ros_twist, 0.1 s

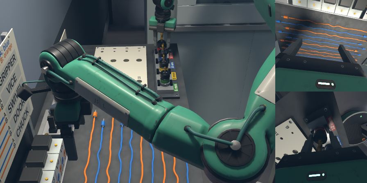R 378 -501 935, 1 -1 -100, -96 27 -1, 47. L 619 295 1117, 0 0 -100, 0 -100 0, 110. Base. Camera 456 890 1676, 2 -81 -59, -100 -1 -2

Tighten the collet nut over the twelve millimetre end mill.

right_twist: {linear: {x: -0.001, y: -0.003, z: -0.003}, angular: {x: -0.08, y: 0.02, z: 1.96}}
right_gripper: {position: 0.047}
left_twist: {linear: {x: 0.000, y: 0.000, z: 0.000}, angular: {x: 0.00, y: 0.00, z: 0.00}}
left_gripper: {position: 0.110}
cmd_vel: {linear: {x: 0.000, y: 0.000}, angular: {z: 0.00}}
